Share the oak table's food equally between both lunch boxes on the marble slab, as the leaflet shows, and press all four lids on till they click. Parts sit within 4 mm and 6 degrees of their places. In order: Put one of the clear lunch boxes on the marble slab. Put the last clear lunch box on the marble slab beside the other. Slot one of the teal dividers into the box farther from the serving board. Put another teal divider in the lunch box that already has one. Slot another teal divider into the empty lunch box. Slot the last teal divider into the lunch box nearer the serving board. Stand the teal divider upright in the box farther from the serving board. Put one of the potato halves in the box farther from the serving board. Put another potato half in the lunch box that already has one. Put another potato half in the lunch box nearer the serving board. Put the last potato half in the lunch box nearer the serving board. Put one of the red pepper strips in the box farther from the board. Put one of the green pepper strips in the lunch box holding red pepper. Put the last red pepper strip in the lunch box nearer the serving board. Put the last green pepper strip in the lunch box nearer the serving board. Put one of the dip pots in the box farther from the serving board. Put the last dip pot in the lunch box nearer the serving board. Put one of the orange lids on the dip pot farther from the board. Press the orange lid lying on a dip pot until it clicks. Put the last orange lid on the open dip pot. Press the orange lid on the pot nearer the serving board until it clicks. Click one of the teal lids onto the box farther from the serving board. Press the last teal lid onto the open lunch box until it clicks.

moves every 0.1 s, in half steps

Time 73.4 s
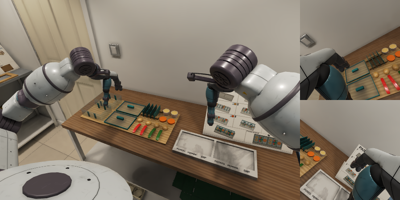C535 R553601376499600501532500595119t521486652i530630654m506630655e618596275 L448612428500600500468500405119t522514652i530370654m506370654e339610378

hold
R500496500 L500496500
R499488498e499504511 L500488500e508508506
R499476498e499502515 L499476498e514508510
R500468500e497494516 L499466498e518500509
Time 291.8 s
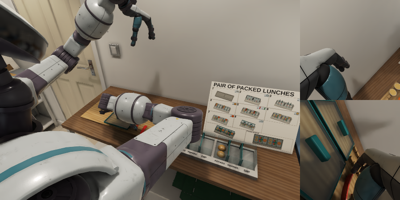C535 R475672442550583476545499589059t521504653i521612654m509555593e527608364 L490557470500600500433500426119t522514652i530370654m506370654e383576462

R498500501t501502500i500497500m500500499
Rt501503500i500497500m500500497
hold
Rt501503500i500497500m500500497
Rt501503500
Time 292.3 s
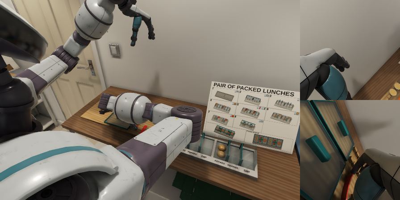C535 R474672442550583476545499589054t521506653i521607654m509555589e527608364 L490557471500600500433500426119t522514652i530370654m506370654e383576462

Rt501503500i500497500
Rt501504500m500500499
Ri500497500
hold
Ri500497500
Rt500504500
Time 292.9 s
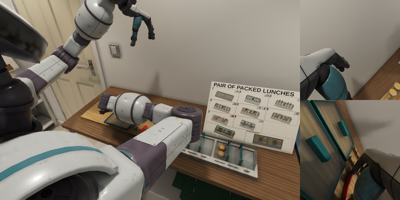C535 R474672442550583476545499589051t521508653i521606654m509555588e527608364 L489557471500600500433500426119t522514652i530370654m506370654e383576462

hold
hold
R503496498510500517500
R509492495520500537500
R514490492523500547500e575528423
R514494492523498547500e572530417
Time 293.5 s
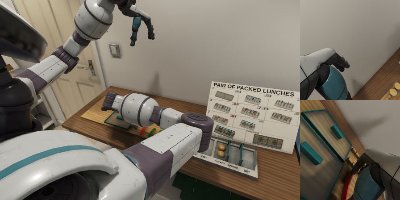C535 R475671442532594486545498589050t521509653i521606654m509555588e537612354 L489557471500600500433500426119t522514652i530370654m506370654e383576462

R512496493523498547500e566536412
R510500494524500548500e559542404
R510500494524500548500e553544401
R512502493526500547500e544546399
R512502493526500547500
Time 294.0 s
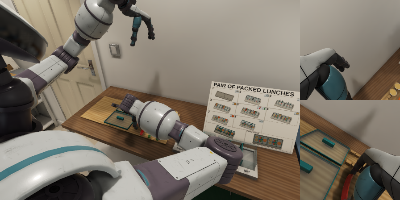C535 R476671441491599506545498589050t521509653i521606654m509555588e551622331 L489557471500600500433500426119t522514652i530370654m506370654e383576462

R512502493524498548500
R512504493524498548500
R510506494524500548500e515544400
R508508493524500548500e507542407
R509510495524500548500e500544411
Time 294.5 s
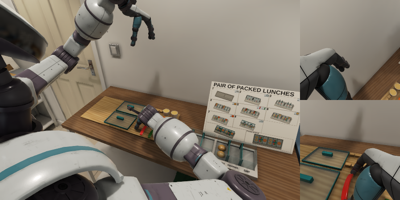C535 R477671441452584525545498589050t521509653i521606654m509555588e556633306 L489557471500600500433500426119t522514652i530370654m506370654e383576462

R508514493524500548500e495546417
R509512495522500545500t500502500
R507510496516500530500t500501500i500499500
Rt499500500i500501500
Rt499499500
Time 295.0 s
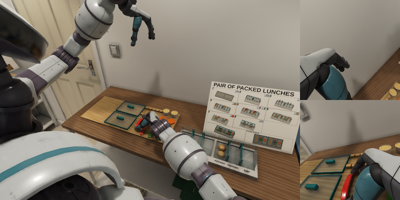C535 R477672440430562536545499589051t522509653i521606654m509555588e555640293 L490557471500600500433500426119t522514652i530370654m506370654e383576462

Rt499498500i500501500
Ri500501500
Rt499496500i500503500
Rt498495500
hold
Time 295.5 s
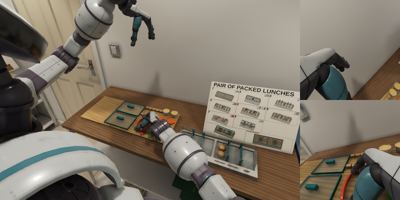C535 R477673440430562536545499589055t523507653i521609654m509555588e555640293 L490557471500600500433500426119t522514652i530370654m506370654e383576462

Rt497496500
R500498500
R500488500t496497499
R500476500
R500470500t499501500m500500501
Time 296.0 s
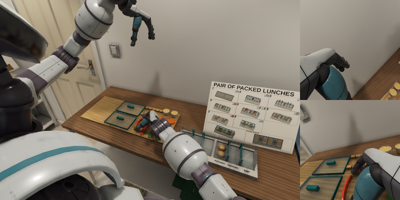C535 R477670440430562536545499589059t519503653i521610654m509555588e555640293 L490557471500600500433500426119t522514652i530370654m506370654e383576462

R500472500t501503500m500500503
R500482500t502503500m500500504
Rt502502500
hold
Rm500500501
R498500501498500497500
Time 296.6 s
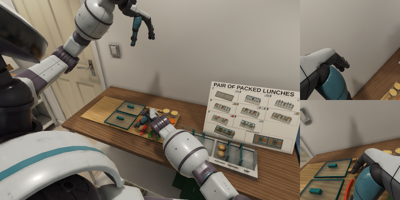C535 R477666440430562536545499589056t521506653i521610654m509555592e556638293 L490557471500600500433500426119t522514652i530370654m506370654e383576462

R495500503490500480500t500499500i500501500
R491498505482500462500e507466559
R490496506477500451500e508454579
R488496507474500448500e502450592
R488500507474502448500e493452602
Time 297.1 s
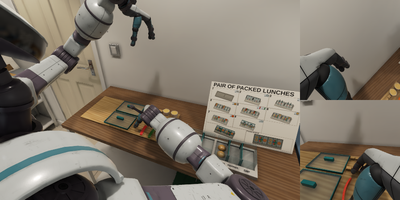C535 R476667440453585525545498589057t521505653i521611654m509555593e557631308 L489557471500600500433500426119t522514652i530370654m506370654e383576462

R486498508474502448500e485448607
R485502507474500448500e475448610
R486500508473500446500e466444614
R485504507473500446500e457448615
R485502507474500448500e447448611
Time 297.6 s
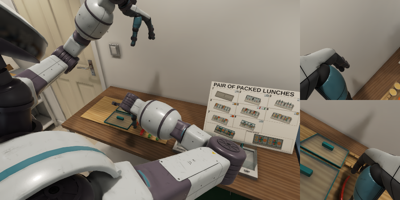C535 R475668441496600505545498589057t521505653i521611654m509555593e550618335 L490557471500600500433500426119t522514652i530370654m506370654e383576462

R486506508472502449500e438450607
R486504508471502448500
R485508507473500446500
R485512507474500448500
R486518508474502448500e410498572
